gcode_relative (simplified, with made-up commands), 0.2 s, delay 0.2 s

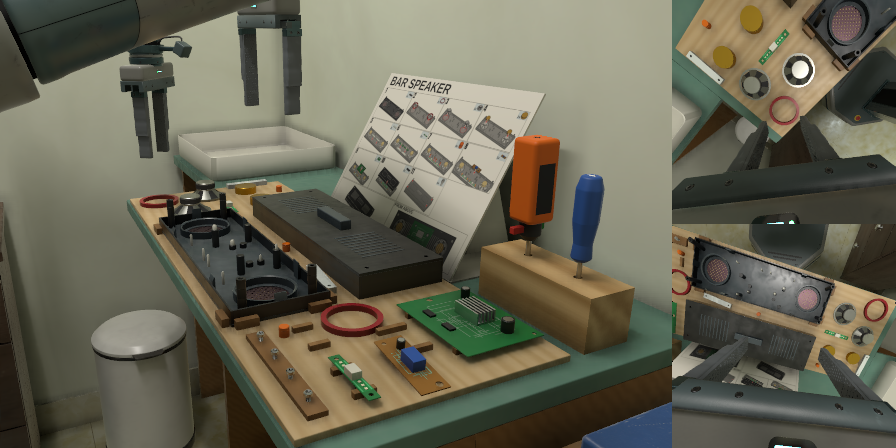R 607 56 1036, 0 0 -100, 0 100 0, 128. L 504 360 922, -1 0 -100, -73 -68 1, 58. Base. Camera 97 -878 1167, 54 78 -31, 82 -57 -1

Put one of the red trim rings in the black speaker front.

T2 G91 G1 X0.1 Y0.1 Z-12.0 A0.1 B-0.6 C-7.9 S20.2
